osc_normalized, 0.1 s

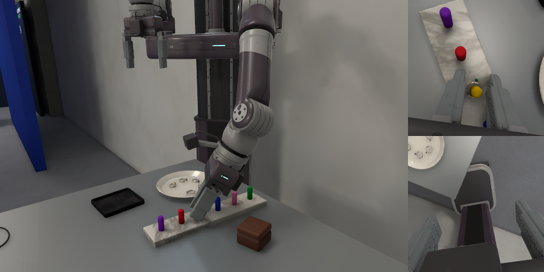R 339 -87 314, 0 0 -100, 0 -100 0, 94. L 588 149 31, 17 -47 -87, -94 -34 0, 28. Camera 1125 357 366, -90 -32 -29, -33 94 -3

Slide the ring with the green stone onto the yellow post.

[0.000, 0.000, 0.000, 0.000, 0.000, 0.000, -1.00, 0.002, -0.002, 0.037, 0.000, 0.000, 0.000, 0.28]
